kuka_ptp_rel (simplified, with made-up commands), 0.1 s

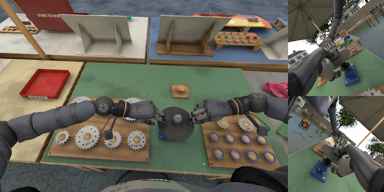R joints 23 84 -58 112 158 -54 -113, 327 -235 121, 1 56 -83, 2 83 56, 24, tips 14 27 124, 24 66 125, 6 67 125, -10 41 64, -22 40 57. L joints 48 38 -80 116 100 -26 -50, 335 -76 121, -6 -56 -83, 7 82 -56, 24, tips 14 -27 124, 24 -66 125, 6 -66 125, -10 -42 61, -21 -40 56. Torso joints 750. Base. Head -5 55. Camera 122 -6 621, 57 -5 -82, -8 -100 0

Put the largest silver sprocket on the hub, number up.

R: GRIP(24.2)
L: GRIP(24.5)
L: SET_ring({ring_x 0.0, ring_y -0.3, ring_z 0.9})
L: SET_little({little_x -0.1, little_y 0.3, little_z 1.3})
